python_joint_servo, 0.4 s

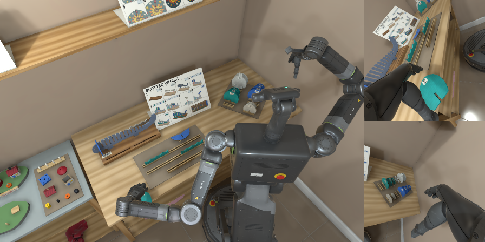R joints 113 38 -59 106 84 -114 63, 406 -156 517, 0 0 -100, 100 0 0, 96, tips 15 -12 123, 21 106 124, 4 106 125, -13 107 122, -28 104 102. L joints -55 14 91 81 95 -96 -99, -139 599 58, 4 7 -100, -97 25 -2, 96, tips 15 21 118, 21 -114 121, 4 -115 120, -12 -115 117, -28 -111 98. Torso joints 320. Base. Camera -607 285 1360, 61 8 -79, 8 -100 -4
right.servo_j([1.979, 0.664, -1.035, 1.847, 1.464, -1.982, 1.107])
right.gripper.move(0.096)
right.move_thumb(0.015, -0.012, 0.123)
right.move_index(0.021, 0.106, 0.124)
right.move_middle(0.004, 0.106, 0.125)
right.move_ring(-0.013, 0.107, 0.122)
right.move_little(-0.028, 0.104, 0.102)
left.servo_j([-0.961, 0.244, 1.581, 1.409, 1.652, -1.669, -1.736])
left.gripper.move(0.096)
left.move_thumb(0.015, 0.021, 0.118)
left.move_index(0.021, -0.114, 0.121)
left.move_middle(0.004, -0.115, 0.120)
left.move_ring(-0.012, -0.115, 0.117)
left.move_little(-0.028, -0.111, 0.098)
torso.move(0.320)
base.move(0.000, 0.000, 0.000)

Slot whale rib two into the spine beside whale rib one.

right.servo_j([1.978, 0.664, -1.035, 1.848, 1.463, -1.982, 1.107])
left.servo_j([-0.844, 0.078, 1.676, 1.628, 1.475, -1.453, -1.259])
left.move_thumb(0.015, 0.020, 0.118)
left.move_index(0.021, -0.118, 0.118)
left.move_little(-0.028, -0.113, 0.096)
